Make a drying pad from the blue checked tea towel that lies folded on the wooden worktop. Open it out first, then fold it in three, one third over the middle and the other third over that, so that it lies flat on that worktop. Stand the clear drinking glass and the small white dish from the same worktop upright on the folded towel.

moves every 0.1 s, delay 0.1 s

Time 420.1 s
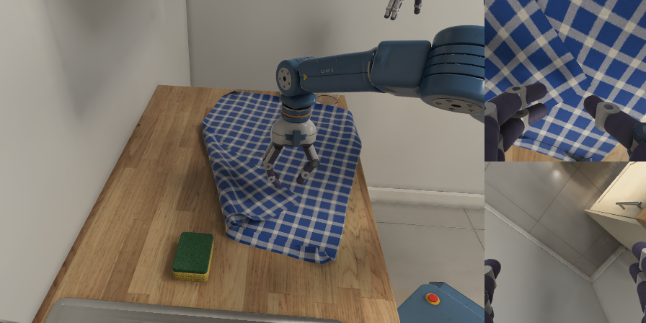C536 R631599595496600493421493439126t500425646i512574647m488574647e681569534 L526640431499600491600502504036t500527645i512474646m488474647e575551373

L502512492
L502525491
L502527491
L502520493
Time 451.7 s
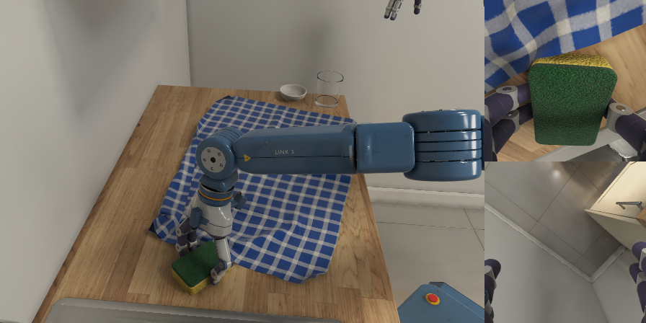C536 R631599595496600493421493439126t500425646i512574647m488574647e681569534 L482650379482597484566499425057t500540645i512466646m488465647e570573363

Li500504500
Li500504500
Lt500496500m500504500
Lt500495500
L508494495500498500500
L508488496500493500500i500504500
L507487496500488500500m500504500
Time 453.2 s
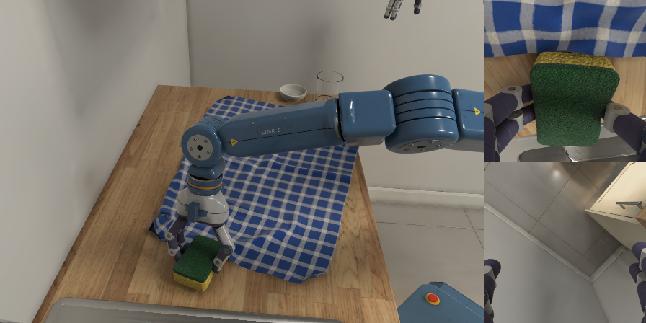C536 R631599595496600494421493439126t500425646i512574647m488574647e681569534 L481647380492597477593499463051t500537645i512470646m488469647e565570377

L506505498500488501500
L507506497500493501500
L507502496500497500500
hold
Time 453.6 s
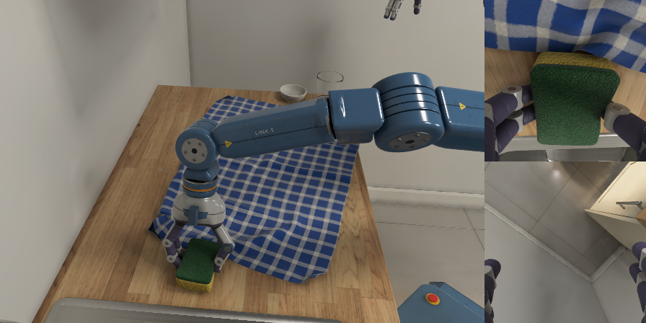C536 R631599595496600493421493439126t500425646i512574647m488574647e681569534 L480650380496597476598499480050t500537645i512470646m488469647e563572382

hold
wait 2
Lt500497500i500502500m500502500
Lt500502500i500495500m500495500
Lt500509500i500487500m500488500
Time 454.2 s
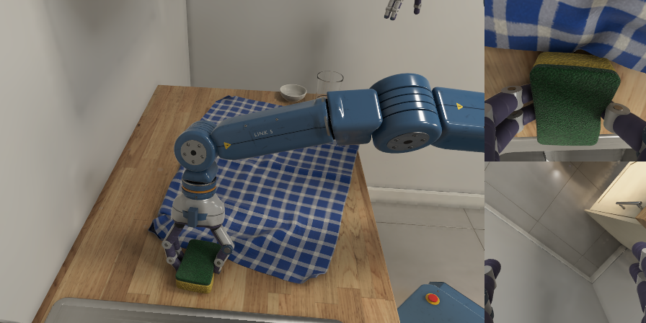C536 R631599595496600493421493439126t500425646i512574647m488574647e681569534 L480650380496597476598499480051t500537645i512469646m488468647e563573383

Lt500510500i500485500m500486500
Lt500508500i500487500m500488500
Li500494500m500494500
Lt500501500
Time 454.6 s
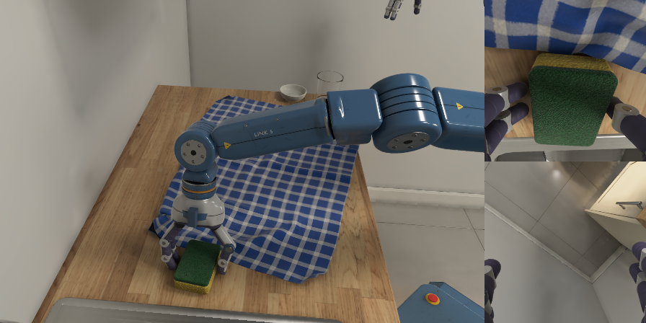C536 R631599595496600493421493439126t500425646i512574647m488574647e681569534 L480650380496597476598499480076t500547645i512454647m488454647e563573383

hold
L508497497
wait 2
L508483499t500512500i500488500m500488500
L509468502t500516500i500484500m500484500
L509457506501502501500t500514500
L508455509502506501500
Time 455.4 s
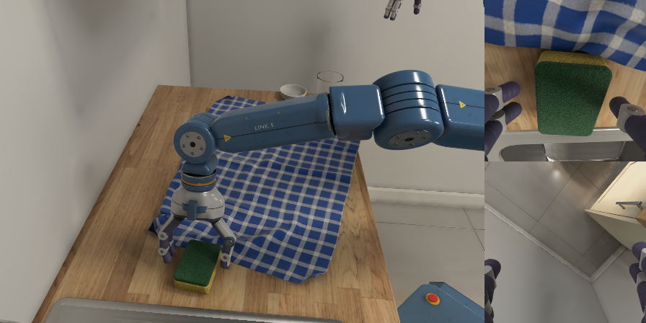C536 R631599595496600493421493439126t500425646i512574647m488574647e681569534 L480645381496597476598499480096t500557646i512444647m488444647e564570383

L506469511503511502500
L504485512504515502500
L503497511504517502500
L502500511504518502500
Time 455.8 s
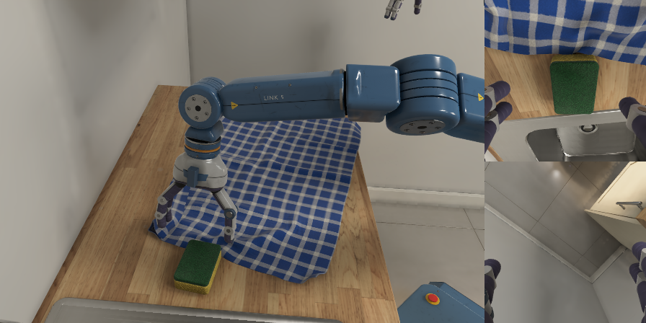C536 R632599595496600493421493439126t500425646i512574647m488574647e681569534 L479632387490598481594503466109t500564645i512438647m488438647e567564380

L502501511503518502500
L502501512503518502500
L502501512502517503500
L501501512501518503500
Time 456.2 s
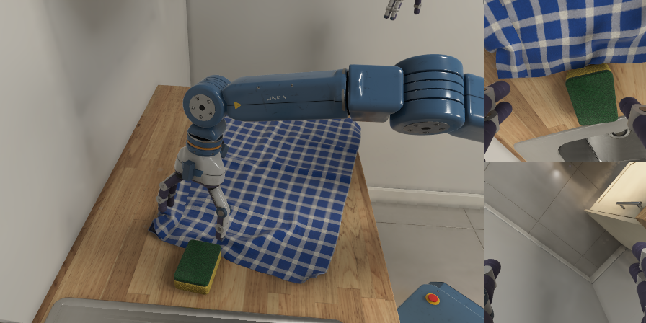C536 R631599595496600493421493439126t500425646i512574647m488574647e681569534 L477633393484598489582507443109t500564645i512438647m488438647e568563378

L501501511501517503500
L502501512501518503500
L502500512501518503500
L502500512500518503500
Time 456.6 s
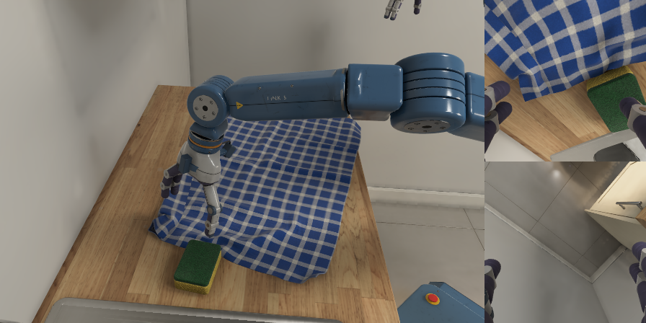C536 R631599595496600493421493439126t500425646i512574647m488574647e681569534 L475634400477597496564512424109t500564645i512438647m488438647e568562378

L501501512500517504500
L501501512500517504500
L501501511500517504500
L501501511499517505500
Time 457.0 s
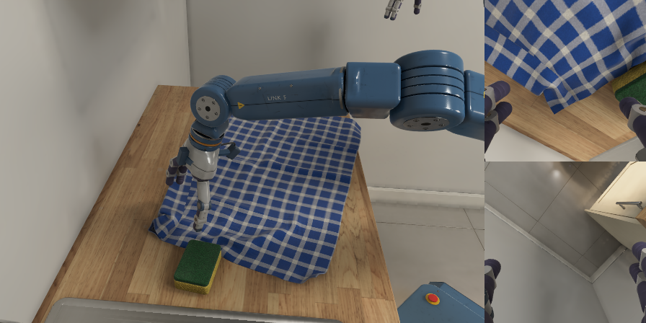C536 R631599595496600493421493439126t500425646i512574647m488574647e681569534 L473635407472596503541514410109t500564645i512438647m488437647e568562379

L501501512499517506500
L502500512498517506500
L502500511496516507500
L502501510495515508500
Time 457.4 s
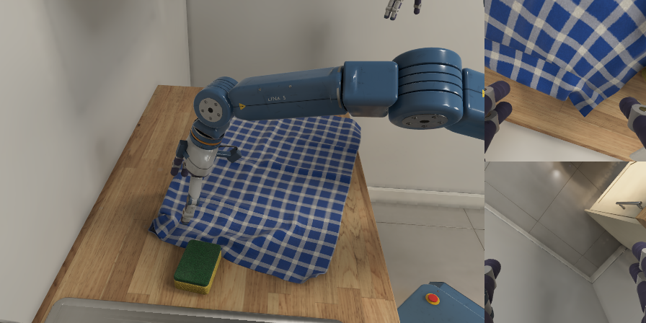C536 R631599595496600493421493439126t500425646i512574647m488574647e681569534 L470636414466594508516515402109t500564645i512438647m488437647e568561380

L502500509495513509500
L502500508496512508500
L503500506496510506500
L504500504497508505500
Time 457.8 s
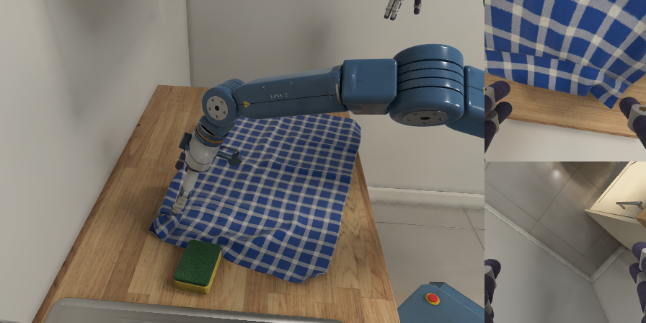C536 R631599595496600493421493439126t500425646i512574647m488574647e681569534 L468637420457590510495508401109t500564645i512438647m488437647e568560381

L505499500498504503500
hold
hold
L506498495
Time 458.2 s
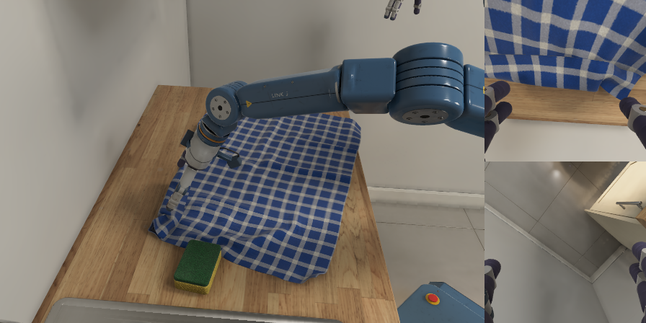C536 R631599595496600493421493439126t500425646i512574647m488574647e681569534 L468638422454588510486505401109t500564645i512438647m488437647e568560381

L506498495500500500500
L506506494
L507519491
L504527489500499501500
L499527491500499502500
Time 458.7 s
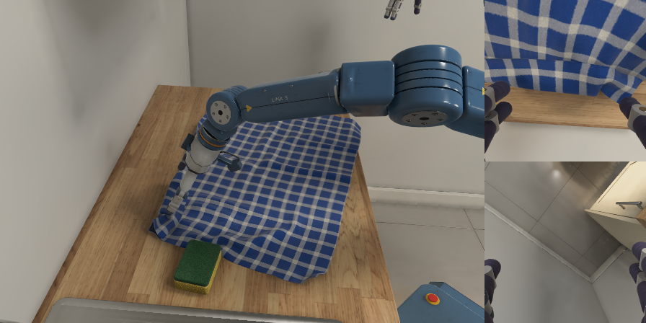C536 R631599595496600493421493439126t500425646i512574647m488574647e681569534 L468641422454588511486505401109t500564645i512438647m488437647e567561381

L493519494501498504500
L489508499501496506500
L486500501501495508500
L485497502501495508500
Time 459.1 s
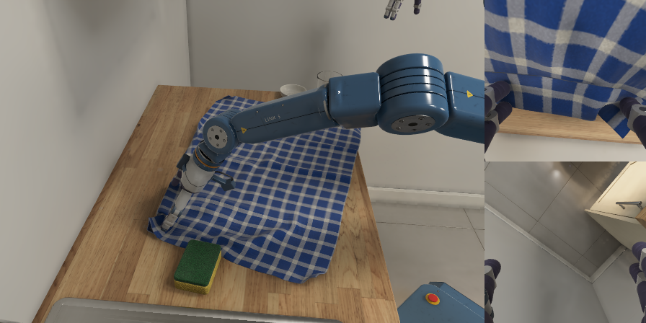C536 R631599595496600493421493439126t500425646i512574647m488574647e681569534 L463650421449586510488505401109t500564645i512438647m488437647e565566385

L484497501501495508500
L484498501501495508500
L484498502501495508500
L484498502501496509500
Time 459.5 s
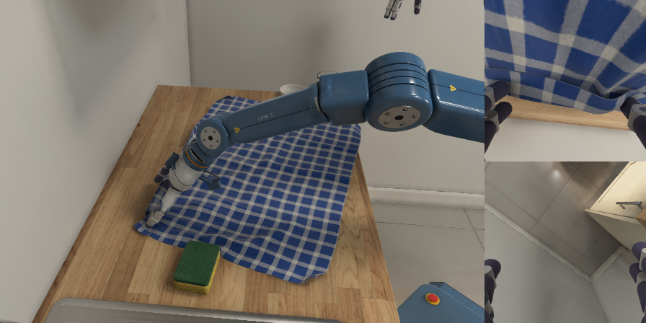C536 R631599595496600494421493439126t500425646i512574647m488574647e681569534 L454650423440579508494506400109t500564645i512437647m488437647e563570394

L486494502501496509500
L488489501500496508500
L494479500500497506500
L502467499
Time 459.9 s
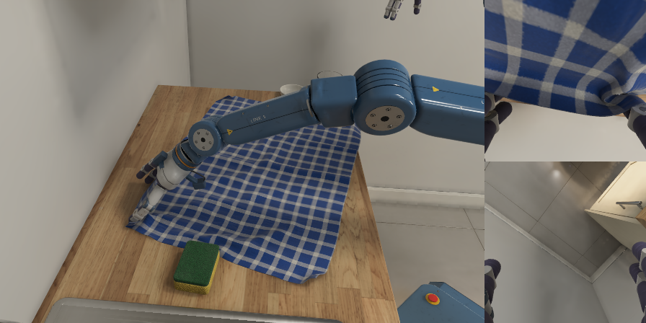C536 R631599595496600493421493439126t500425646i512574647m488574647e681569534 L444649425431572505499507400109t500564645i512437647m488437647e561576402

L508466496
L510480494
hold
L508499495
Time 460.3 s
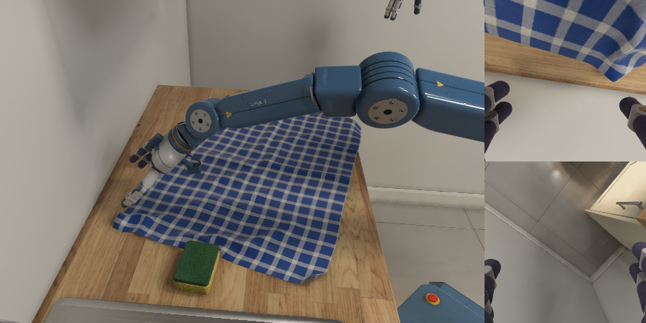C536 R632599595496600493421493439126t500425646i512574647m488574647e681569534 L443638426429570505500507400109t500564645i512437647m488437647e562572401

hold
hold
L520497488499501496500t500486500i500512500m500511500
L532497481497503492500
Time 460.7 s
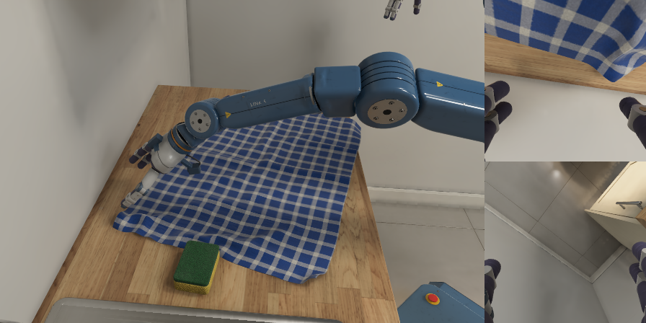C536 R631599595496600493421493439126t500425646i512574647m488574647e681569534 L443639426429571505500507400109t500564645i512437647m488437647e562572401

L540497476496504487500i500512500m500511500
L542497474495504485500t500495500i500512500m500511500
L542497474495504483500i500512500m500511500
L541497475495505482500t500497500i500512500m500511500
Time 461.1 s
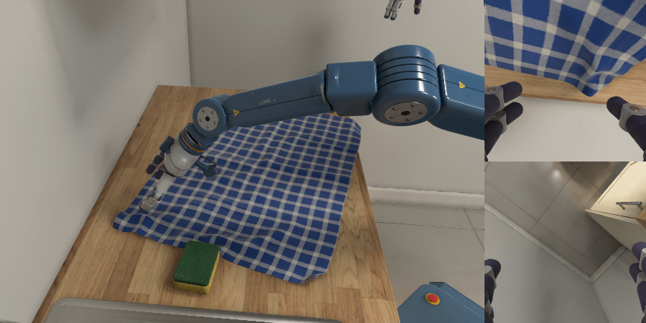C536 R631599595496600493421493439126t500425646i512574647m488574647e681569534 L455639419441581506494503400082t500550645i512451647m488450647e565564389

L540497475495505481500t500494500i500512500m500511500
L539496475495505481500t500491500i500512500m500512500
L539494475495505481500t500491500i500505500m500511500
L540494475496505481500t500490500i500505500m500505500
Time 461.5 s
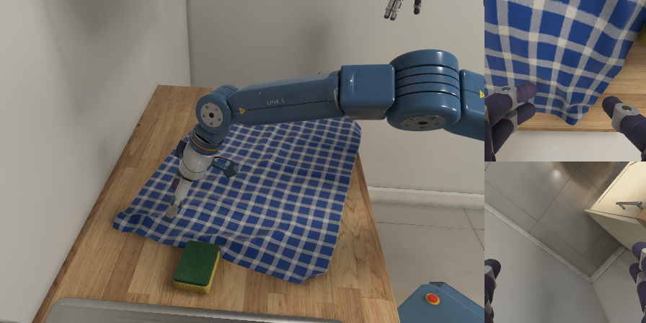C536 R631599595496600493421493439126t500425646i512574647m488574647e681569534 L469639411463593504487499401063t500545646i512466647m488464647e567562380

L540495475496505481500t500488500m500504500
L539497475497505482500t500498499i500504499m500503499
L540497475497505481500t500496500i500501500m500502500
L540498475498505481500t500498500i500502500m500502500
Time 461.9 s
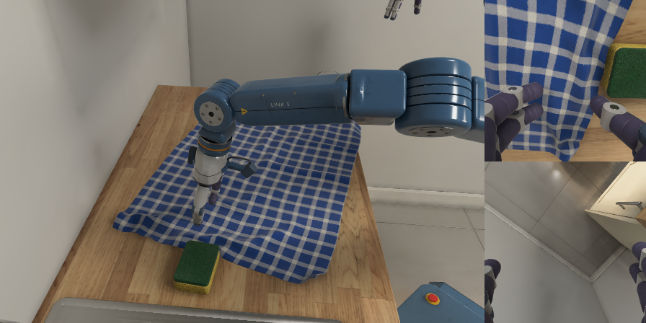C536 R631599595496600493421493439126t500425646i512574647m488574647e681569534 L483638404487599502478499402045t500533646i512471647m488471647e569562374

L542499474498506482500t500494500i500503500m500503500
L542501474498506483500t500499500i500501500m500501500
L540503475498506486500t500499500i500499500m500499500
L535504478498505489500m500498500
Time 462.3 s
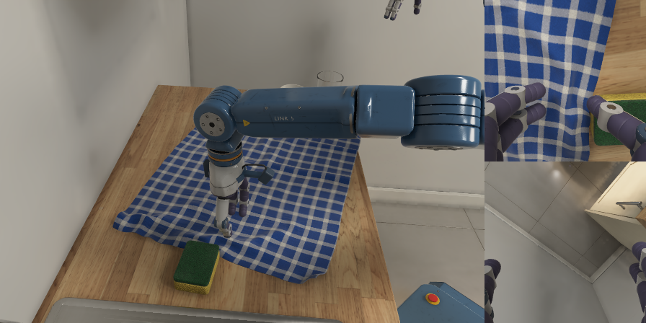C536 R631599595496600493421493439126t500425646i512574647m488574647e681569534 L498638396511599499469503405040t500530645i512473646m488473647e570565368

L524502484
hold
L509497494
hold
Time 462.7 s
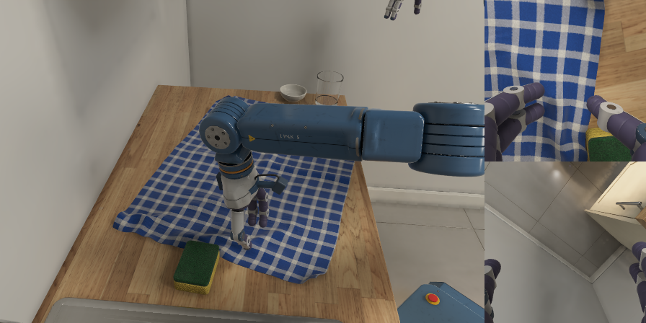C536 R631599595496600493421493439126t500425646i512574647m488574647e681569534 L505640391520598497465505406042t500530645i512471646m488471647e572570362

hold
L505506495
L501515496
L500519498501500499500
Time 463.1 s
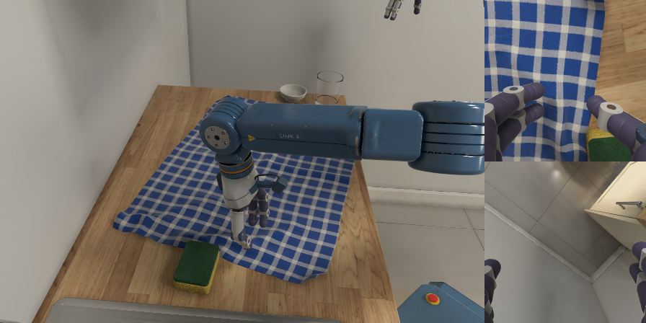C536 R631599595496600493421493439126t500425646i512574647m488574647e681569534 L505641391521598497465504406042t500530645i512471646m488471647e571569363

L500519499
L502515498
L505509496
L506502495
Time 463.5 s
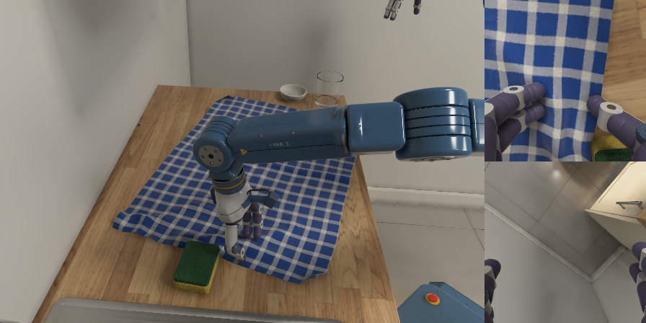C536 R631599595496600493421493439126t500425646i512574647m488574647e681569534 L503650392522598498465506407042t500530645i512471646m488471647e568570370

hold
hold
hold
L507499496499499500500
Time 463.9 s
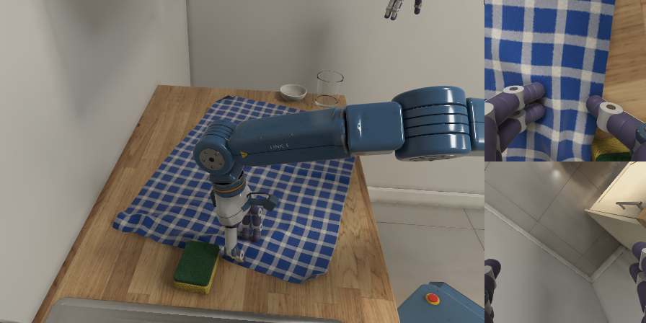C536 R632599595496600493421493439126t500425646i512574647m488574647e681569534 L503651392521598497465505407041t500530645i512471646m488471647e568570370

L507500496
L507500496499500500500
hold
hold
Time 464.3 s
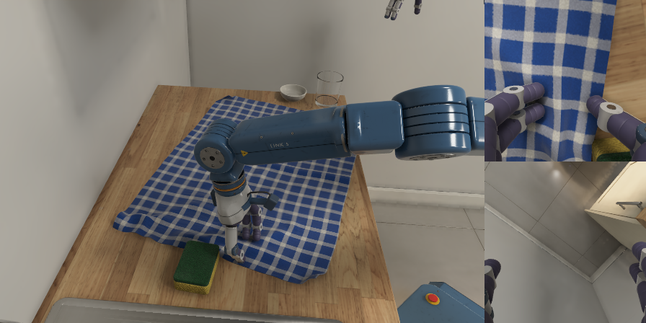C536 R632599595496600493421493439126t500425646i512574647m488574647e681569534 L503651392521598496465504406041t500530645i512471646m488472646e568570370

L507500495500499500500
Lm500498501
Lt500500501
Lt500495500i500505500m500504500
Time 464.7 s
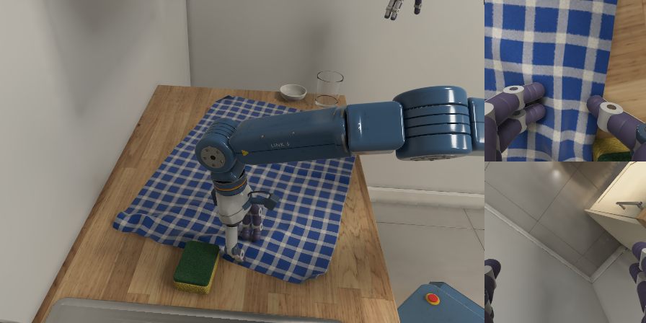C536 R632599595496600493421493439126t500425646i512574647m488574647e681569534 L503651392520598496465504406041t500530645i512471646m488472646e568570370

hold
Lt500495500i500505500
Lt500495500i500505500m500504500
Lt500495500i500505500
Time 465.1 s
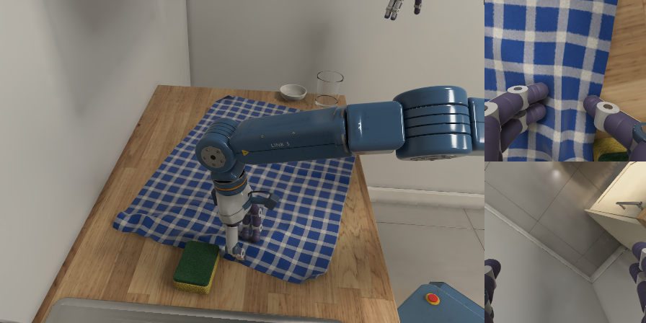C536 R632599595496600493421493439126t500425646i512574647m488574647e681569534 L503651393520598496465504406035t500526645i512476646m488473646e568570370

Lt500495500i500505500m500504500
Lt500495500i500505500m500499500
Lt500495500i500505500
Lt500495500i500505500
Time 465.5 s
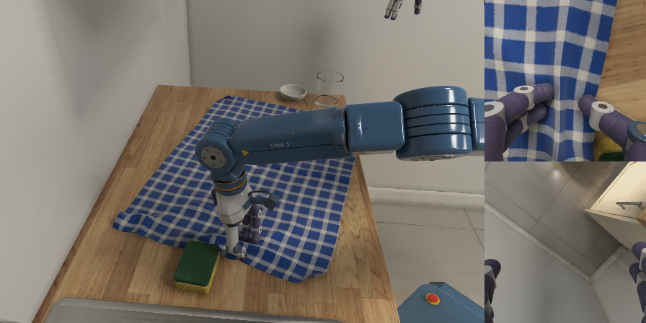C536 R632599595496600493421493439126t500425646i512574647m488574647e681569534 L503651393520598496465504406027t500521645i512481646m488473646e568570370

Lt500495500i500505500
Lt500495500i500505500m500499501
Lt500495500i500505500
Lt500495500i500505500
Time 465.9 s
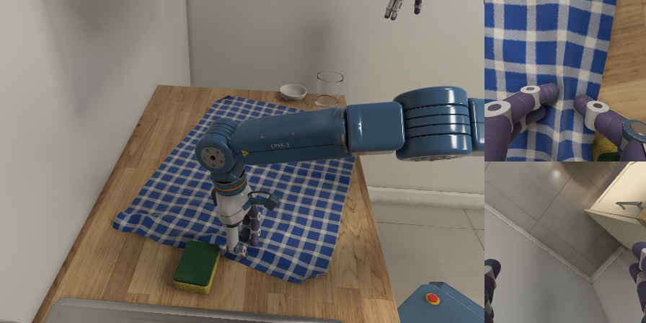C536 R632599595496600493421493439126t500425646i512574647m488574647e681569534 L503651392520598496465504406020t500517646i512487647m488472646e568570370

Lt500495500i500505500
Lt500495500i500505500
Lt500495500i500505500
Lt500495500i500506500
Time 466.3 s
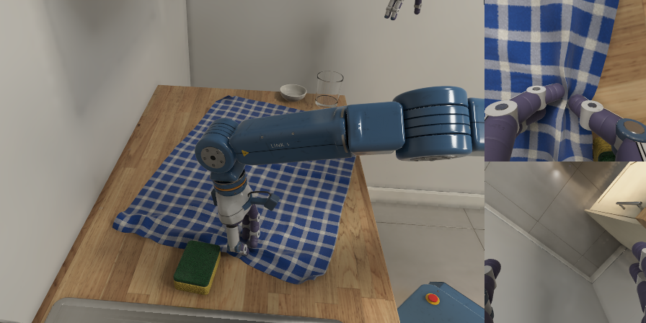C536 R632599595496600493421493439126t500425646i512574647m488574647e681569534 L503651392520598496465504406012t500511646i512492647m488473646e568570370

Lt500494500i500506500
Lt500494499i500506499
L507500495t500493499m500499500
Lt500496498m500502500
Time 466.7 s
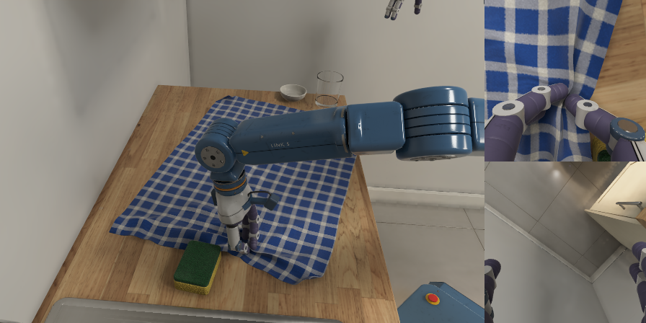C536 R632599595496600493421493439126t500425646i512574647m488574647e681569534 L503651392520598496465503406007t500508647i512495648m488472647e568570370

Lt500493497i500507497m500505499
Lt500491496i500510496m500507499
Lt500491496
hold
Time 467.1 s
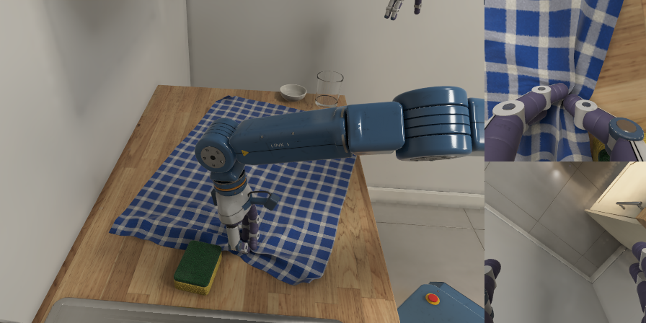C536 R632599595496600493421493439126t500425646i512574647m488574647e681569534 L503651392520598496465503406004t500507646i512495648m488475646e568570370

Lt500491496
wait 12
L507498496
L507491497
L508483499
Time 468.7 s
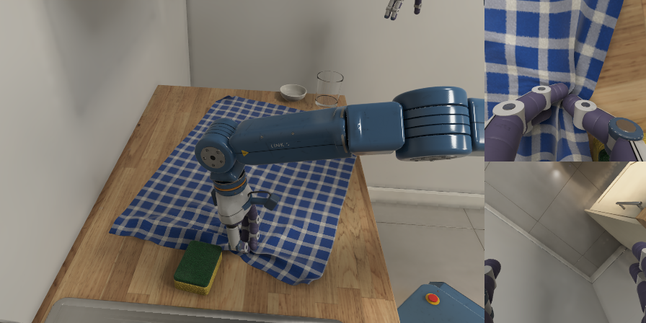C536 R632599595496600493421493439126t500425646i512574647m488574647e681569534 L503651392520598496465504406002t500506646i512495648m488479646e568570370

L510476502t500493497
L511476504t500495498i500508497m500498500
L510483501t500496498
hold
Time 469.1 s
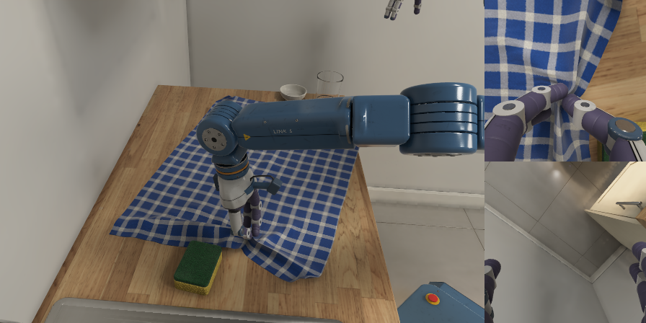C536 R631599595496600493421493439126t500425646i512574647m488574647e681569534 L504643395520598496465504406002t500505646i512495648m488478646e569567369

hold
hold
hold
hold
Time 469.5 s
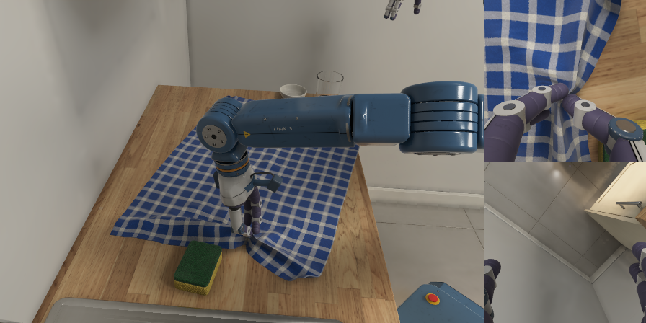C536 R631599595496600493421493439126t500425646i512574647m488574647e681569534 L504643395521598496465504406003t500506646i512495648m488477646e569567369

hold
hold
hold
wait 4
L507495497
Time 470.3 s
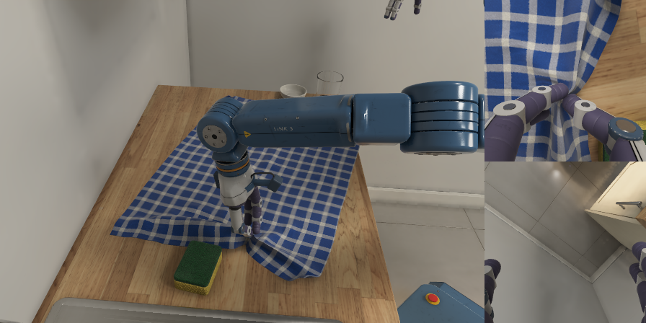C536 R631599595496600493421493439126t500425646i512574647m488574647e681569534 L504643395521598496465504406003t500506646i512495648m488477646e569567369

L509485503497500500500
L511474510494500500500
L514465519490501501500
L517461528486501502500
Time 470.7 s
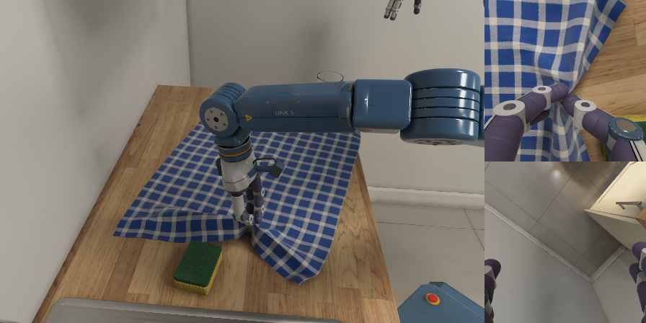C536 R631599595496600494421493439126t500425646i512574647m488574647e681569534 L505637399520598491465498406003t500506646i512495648m488477646e570563371

L519465535485501505500
L521470540486502508500
L521475542488502511500t500495498
L521480545489502512500t500494498
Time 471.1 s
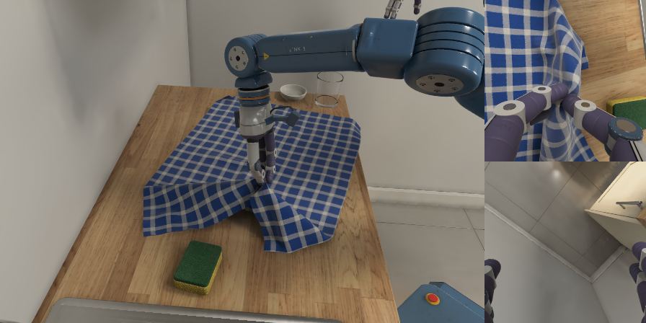C536 R631599595496600493421493439126t500425646i512574647m488574647e681569534 L511623415511595470463476410003t500506646i512495648m488477646e573549384

L522487548490502512500i500509496m500501500
L522495550491502512500t500493497m500502500
L522502550490502512500t500493497i500510496
L521508548490502512500t500492496i500511495
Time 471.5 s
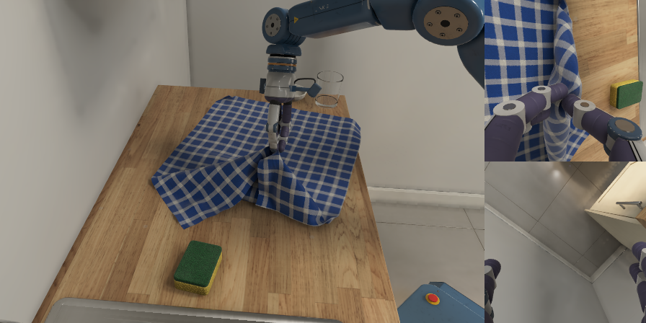C536 R631599595496600494421493439126t500425646i512574647m488574647e681569534 L519619436493589455466456417002t500505646i512494649m488478646e580537404

L520516547491502512500m500502499
L519523545493502511500
L518531541495502507500m500501500
L516535537497501504500
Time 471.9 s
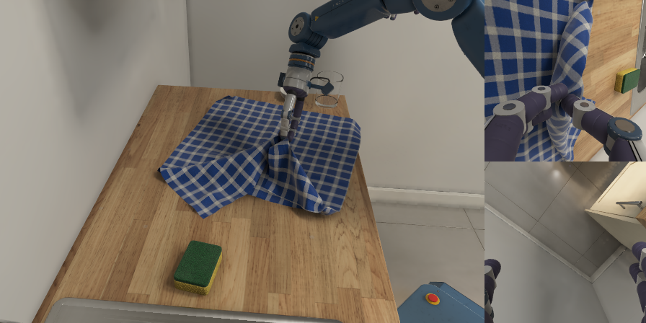C536 R631599595496600494421493439126t500425646i512574647m488574647e681569534 L526626455478580444473439425001t500505645i512494649m488480645e589537430

L512538532
L511539527
L508533518
L507526511
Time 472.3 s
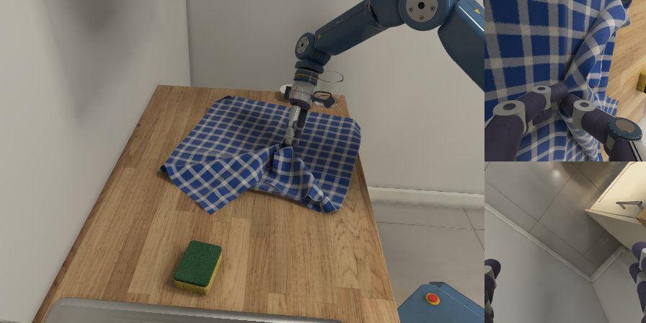C536 R631599595496600494421493439126t500425646i512574647m488574647e681569534 L531642469476578442473437427001t500505645i512494649m488480645e592548447

L504513504
Lt500494498i500509496m500499500
Lt500496499i500508497m500497501
hold
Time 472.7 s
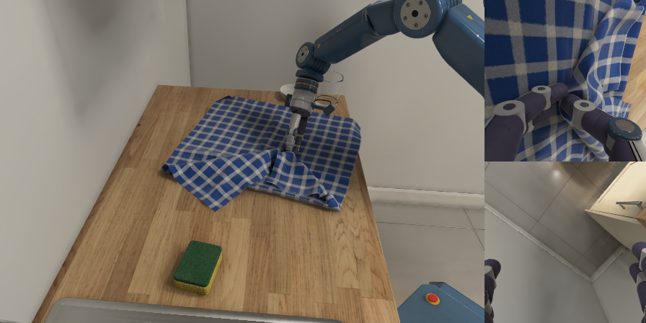C536 R631599595496600493421493439126t500425646i512574647m488574647e681569534 L532648471476578442473438427001t500505646i512494649m488479645e592553451

hold
hold
L500498498
L499498498
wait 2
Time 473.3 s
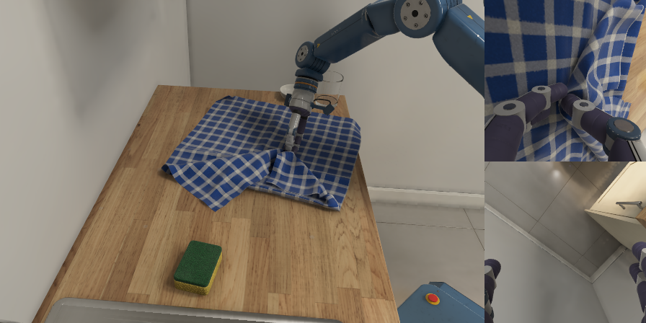C536 R631599595496600493421493439126t500425646i512574647m488574647e681569534 L531647471476578443473438426002t500505646i512494649m488477646e592553451

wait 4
Lt500500499i500504497
Lt500511500i500492498m500497500
Lt500522500i500481498m500495500
Lt500522500i500479499
hold
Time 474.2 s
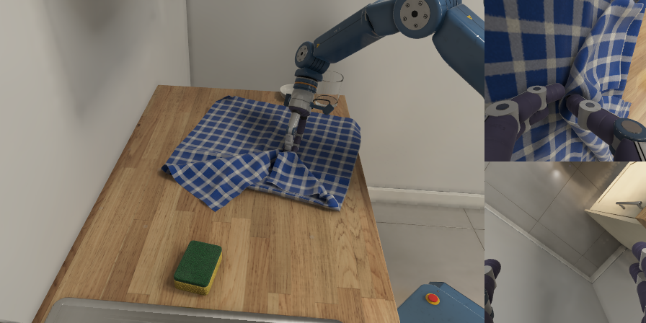C536 R631599595496600493421493439126t500425646i512574647m488574647e681569534 L531647471476578443473438426015t500514646i512488647m488475646e592553451

hold
hold
Lt500501500
hold
hold
